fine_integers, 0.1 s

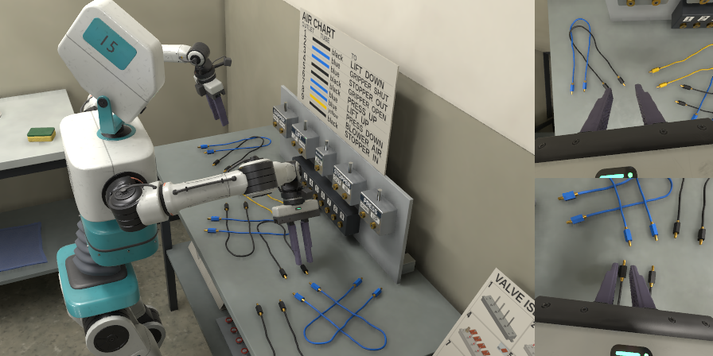R 516 -250 889, -2 -50 -86, -100 5 0, 23. L 478 351 1078, 27 4 -96, 14 -99 0, 45. Base. Camera -124 -1472 2010, 34 78 -52, 92 -39 1
51621,-25046,88878,18714,-19677,5059,2296,47781,35070,107769,-30849,-2132,-4328,4510,0,0,0

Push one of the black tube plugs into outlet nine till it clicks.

51661,-24953,87219,18690,-19713,5061,2296,47776,35056,107772,-30850,-2124,-4326,4510,0,0,0
